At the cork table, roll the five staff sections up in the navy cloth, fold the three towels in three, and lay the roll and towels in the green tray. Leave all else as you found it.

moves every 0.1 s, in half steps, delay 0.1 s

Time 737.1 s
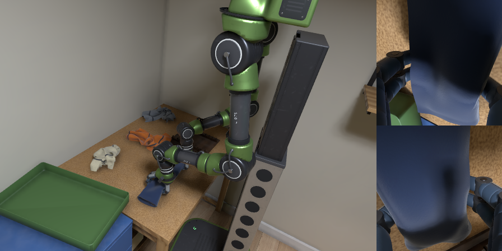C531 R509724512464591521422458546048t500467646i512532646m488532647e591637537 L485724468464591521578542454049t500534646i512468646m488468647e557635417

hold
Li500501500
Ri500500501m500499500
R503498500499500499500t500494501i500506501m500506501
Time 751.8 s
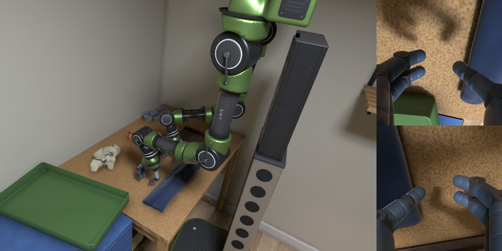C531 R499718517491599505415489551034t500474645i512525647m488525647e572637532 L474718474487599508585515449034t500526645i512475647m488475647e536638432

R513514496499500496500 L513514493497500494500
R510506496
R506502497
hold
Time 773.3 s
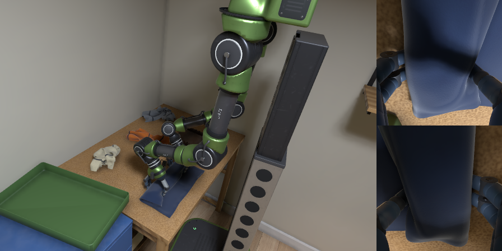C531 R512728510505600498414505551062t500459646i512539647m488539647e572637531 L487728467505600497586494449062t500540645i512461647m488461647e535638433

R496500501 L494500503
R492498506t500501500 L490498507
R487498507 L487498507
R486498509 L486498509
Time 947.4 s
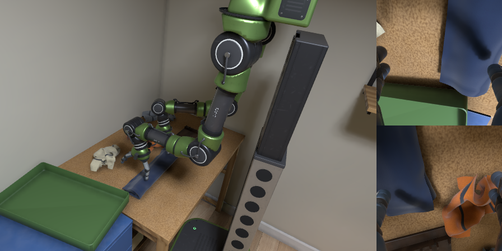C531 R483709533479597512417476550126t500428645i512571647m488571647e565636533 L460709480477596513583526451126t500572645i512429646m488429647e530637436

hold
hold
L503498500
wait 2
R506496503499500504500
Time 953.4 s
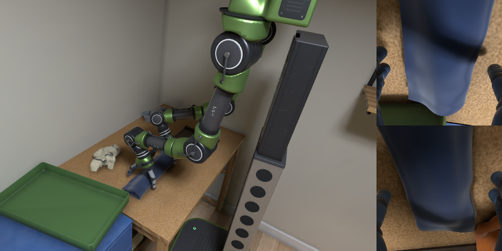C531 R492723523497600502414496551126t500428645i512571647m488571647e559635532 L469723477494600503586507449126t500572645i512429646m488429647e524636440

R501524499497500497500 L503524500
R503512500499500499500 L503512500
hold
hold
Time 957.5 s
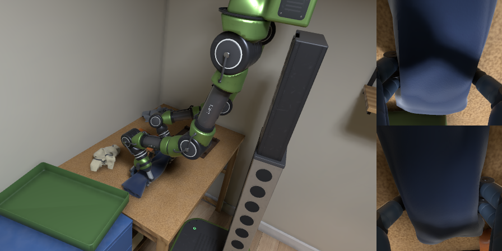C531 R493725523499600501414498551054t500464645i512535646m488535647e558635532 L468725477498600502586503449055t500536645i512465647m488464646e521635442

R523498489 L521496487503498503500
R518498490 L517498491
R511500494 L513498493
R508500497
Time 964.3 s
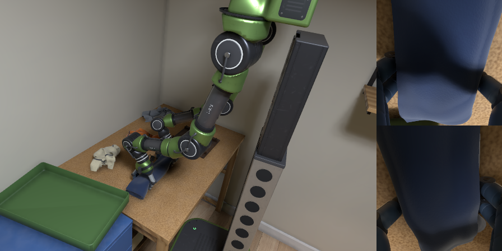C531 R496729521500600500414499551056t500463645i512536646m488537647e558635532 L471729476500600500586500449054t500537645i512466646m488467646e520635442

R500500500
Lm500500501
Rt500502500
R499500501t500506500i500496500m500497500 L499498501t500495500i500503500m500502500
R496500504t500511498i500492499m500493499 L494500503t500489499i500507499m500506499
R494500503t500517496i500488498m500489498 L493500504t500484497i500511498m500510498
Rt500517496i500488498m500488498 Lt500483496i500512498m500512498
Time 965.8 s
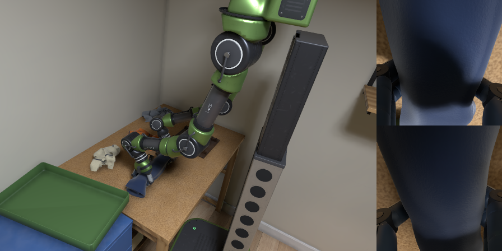C531 R494729522500600500414500551019t500483643i512520645m488521645e557635532 L469729477500600500586500449021t500519643i512480645m488481645e519635443

Lt500489497i500510498m500509498
hold
Rt500510497i500490497m500491498 Lm500509497
Lt500489496i500510497
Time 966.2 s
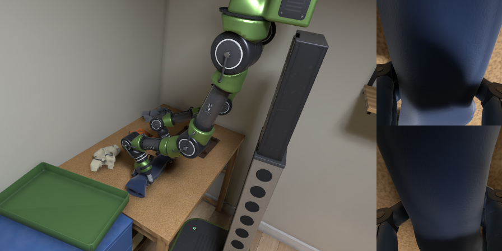C531 R495729522500600500414500551017t500484643i512518646m488519645e557635532 L469729477500600500586500449019t500518644i512482646m488482645e519635443

R501498499 L500498500t500488496m500509497
R504494499m500491497 L503494500
R507490496 L506488497
R511482494t500511496 L513482493500500503500
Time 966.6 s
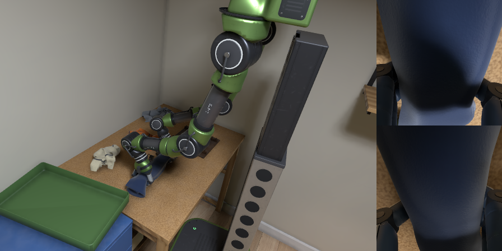C531 R495729522500600500414500551017t500484643i512518646m488519646e557635532 L469729477500600500586500449018t500518644i512482646m488483645e519635443

R518480490501500501500 L518478490501500504500
R525482486m500490497 L525482486503500506500m500509498
R532488481i500489497 L532486481504500507500i500509497m500509498
R537490480 L537490480
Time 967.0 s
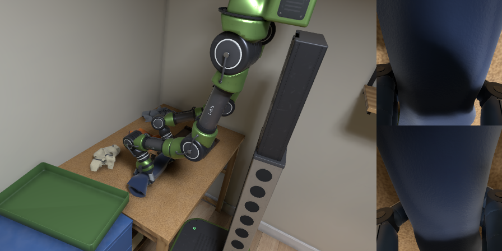C531 R498726520499600501414499551016t500485643i512518646m488519646e563636532 L472726475498600501586503449015t500516643i512483645m488484645e526637438

R539492477500500503500 L539492477503500506500t500490496
R544494476 L541494476i500510497m500509497
R545494474 L544496476503500503500
R545496474t500510497m500491497 L545496474t500491497m500508497
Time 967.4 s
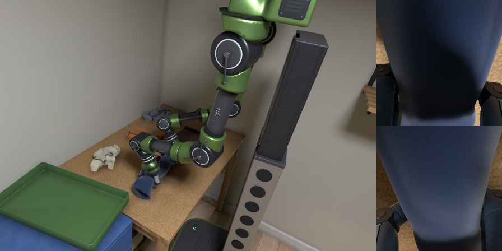C531 R503725517498600501414498551014t500486643i512516646m488517646e569637532 L478725472495600503586506449012t500514643i512485645m488486645e533637434

R545496474 L545496474
R545498474 L542496474
R545498474i500490497 L541498476i500509497m500508497
R544498476t500511496m500491497 L541498476
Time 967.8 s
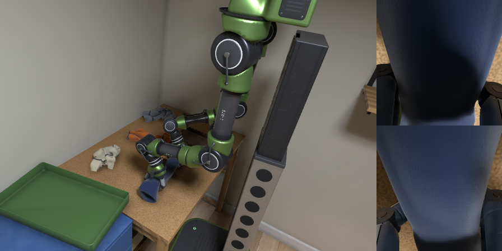C531 R511724512498600501414498551013t500486643i512516646m488517646e577638532 L485724467494600504586507449011t500514643i512485645m488486645e540638429

R544498476 L542500477499500499500
R544500476 L542500477t500491497
R542500474 L541500476
R542500474 L541500476497500497500i500509497m500508497
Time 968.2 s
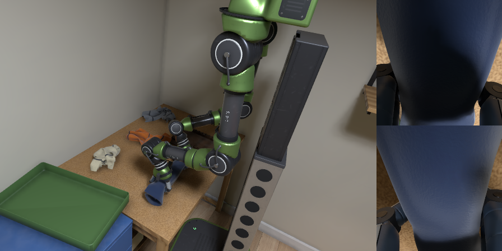C531 R518724508498600501414498551013t500487643i512516646m488517646e583638533 L492724463495600503586506449010t500513643i512485645m488486645e546637425

R542500474499500499500t500510496i500490497m500491497 L541500476t500492497i500509497m500508497
R544502476 L542500477499502496500t500492497
R542502477 L541502476499502496500t500492497m500508498
R542502477m500492498 L539502477499500496500
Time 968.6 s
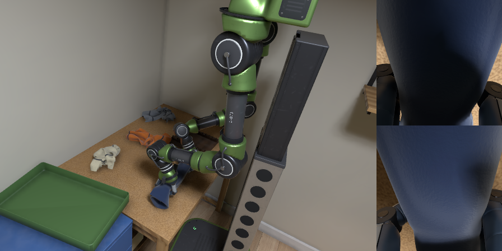C531 R525725504498600501414498551008t500488643i512513645m488514645e588637535 L499725459496600502586504449007t500512642i512487645m488488645e551636421

R538504479499500499500t500510496 L537504480497500497500
R532508481 L532508481497500497500t500491497i500508497
R527512484499500499500 L525512486497500497500
R520512489i500491497 L518512490i500509497m500508497
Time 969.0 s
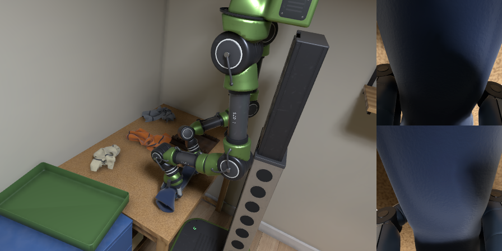C531 R531726500499600500414499551008t500488643i512513645m488514645e591637537 L505726456498600501586502449006t500512643i512488645m488489645e555635418

R513508493 L513508493
L507504496499500499500
Lt500491496
hold
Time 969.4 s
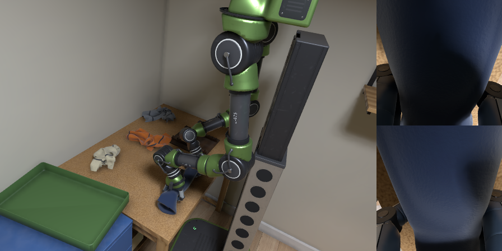C531 R534727498499600500414499551008t500489643i512513645m488514645e592637537 L507727454499600500586501449006t500511643i512488645m488489645e556635418

hold
R504500499 L504498499
R506502497 L506500497
R511502494 L511502494
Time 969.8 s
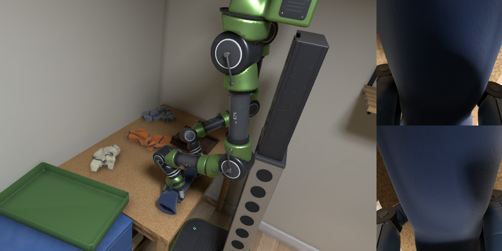C531 R534728498500600500414500551008t500489643i512513645m488514645e592637537 L508728454500600500586500449006t500511643i512488645m488489645e556635418

R517504491 L517502491
R520504489 L520502489
R523506489 L520502489
R518504490 L517504491
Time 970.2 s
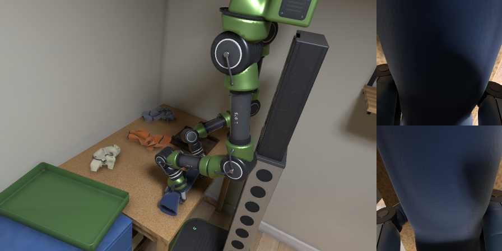C531 R537728497499600500414499551008t500489643i512513645m488514645e593637539 L510728452500600500586500449006t500511643i512488645m488489645e558634416

R514504494
R510504496 L508502497
hold
hold
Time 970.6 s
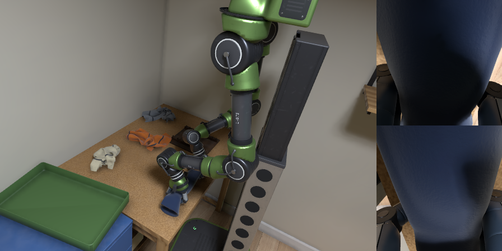C531 R538728496499600500414499551008t500489643i512513645m488514645e594636539 L511728452499600500586500449006t500511643i512488645m488489645e559634415

hold
R503506500t500506498i500495499m500496499 L501502499t500495498i500505498m500504498
R501506501t500488502i500511502m500511502 L500502500t500512503i500488502m500488502
R499504501t500468503i500528502m500528502 L499500501t500532503i500472502m500472502
R497504503t500464502i500533502m500534502 L496500504t500534503i500466502m500465502
R493504504t500468499i500536500m500535501 L493500504t500532499i500473500m500470500
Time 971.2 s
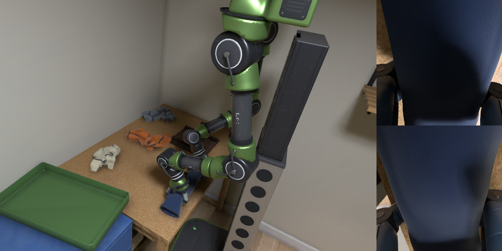C531 R538728496499600500414499551026t500476645i512518645m488520645e594636539 L512729452500600500586500449029t500524646i512478647m488478647e559634415

R492506506t500483498i500533498 L493500504t500518498i500483499m500484499
R492504506t500495499i500532498m500506499 L493500504t500507498i500489498m500494499
R492504506t500502501i500527498m500499500 L493500504t500499500i500496499
R493504507t500503501i500521498m500497500 L493500504t500497501i500501500
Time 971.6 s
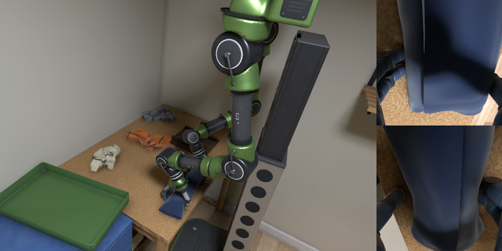C531 R537728496499600500414499551086t500447645i512547645m488552646e593637539 L511729452500600500586500449086t500553645i512450647m488450647e558634416

R494500506i500499500 Lm500501500
R496500504t500501500i500487502m500498500 L496498504t500498500
R496498501i500485502 L496498504
R496500501i500490502 L496498504
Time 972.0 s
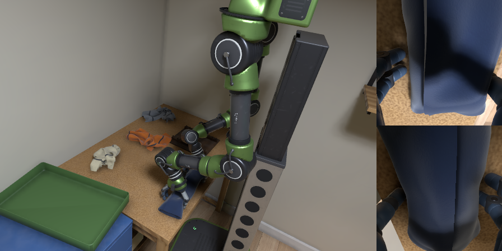C531 R536729497499600500414500551088t500449646i512559645m488550646e593637538 L510729453500600500586500449083t500551646i512451647m488451647e557634417

R494500503 L494500503
R494500503 L494500503
R494498503 L494500503
R496498504 L496500504
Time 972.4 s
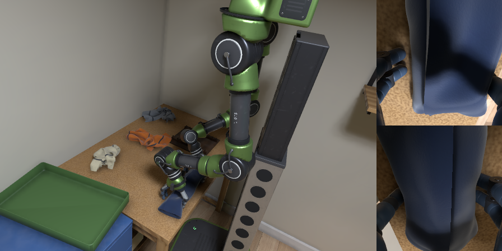C531 R535729498499600500414500551082t500450646i512550647m488549646e592637538 L509729453500600500586500449082t500550645i512451647m488451647e556635417

R496500504 L496500504
R496500504 L496500504t500499500
R494500503
R494500503 L496500501
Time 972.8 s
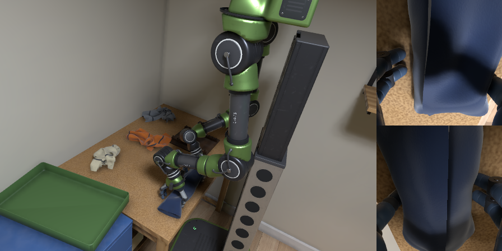C531 R534729498499600500414499551082t500450646i512549647m488549646e591637537 L508729454500600500586500449082t500551645i512451647m488451647e555635418

L494500503
R497500503 L494500503
R496500504 L496498504t500498501
Rt500501500 L496498504
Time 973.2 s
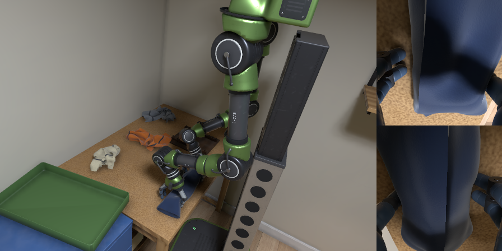C531 R533729499499600500414500551083t500449646i512549647m488549646e591637537 L507729455500600500586500449082t500550645i512451647m488451647e554635419

hold
hold
L500500500t500499500
hold
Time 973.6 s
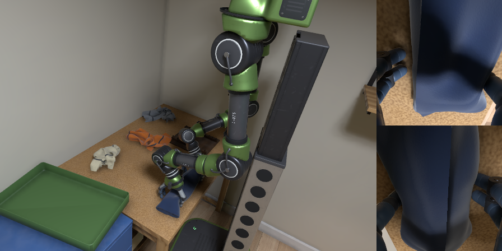C531 R533729499499600500414500551082t500450646i512549647m488549646e591637537 L506729455500600500586500449082t500550646i512451647m488451647e554635419

hold
hold
R497498503501500501500t500496500i500504500m500505500 L499498501501500501500t500504500i500495500m500495500
R494498503503500503500t500486500i500513500m500513500 L497498503503500503500t500515499i500487500m500487500
